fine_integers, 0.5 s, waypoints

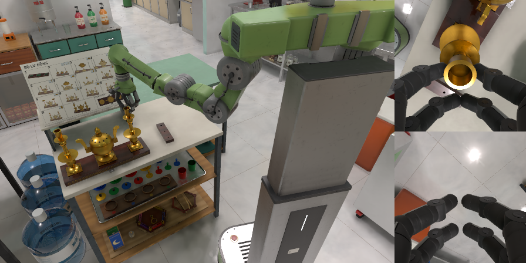R 388 -465 205, 22 -10 -97, 42 91 0, 3, tips 19 -10 146, 18 10 146, -18 10 147, -18 -10 147. L 435 592 252, 0 0 -100, 66 75 0, 23, tips 18 19 146, 18 -20 146, -18 -6 142, -18 7 142. Base. Camera -648 470 901, 78 -14 -61, -20 -98 -3
38764,-46492,20540,6231,28320,-753,350,1890,-995,14647,1842,954,14617,-1842,1013,14660,-1842,-997,14652,43462,59177,25238,11138,29339,63,2323,1832,1897,14609,1842,-2026,14582,-1842,-591,14224,-1842,730,14227,0,0,0

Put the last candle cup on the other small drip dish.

38758,-46478,20557,6230,28318,-751,359,1889,-1016,14656,1842,968,14626,-1842,1011,14630,-1842,-1027,14664,41475,58673,25065,25778,17914,55,809,1823,846,14258,1842,-564,14131,-1842,-525,14211,-1842,658,14240,-4,-8,0
